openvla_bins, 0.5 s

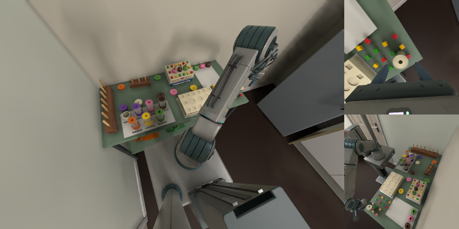R 500 -212 805, 0 48 87, 98 17 -9, 72. Base. Camera 733, 0 -48 -88

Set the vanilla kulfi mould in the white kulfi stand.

126 144 159 128 128 128 167 128 128 128
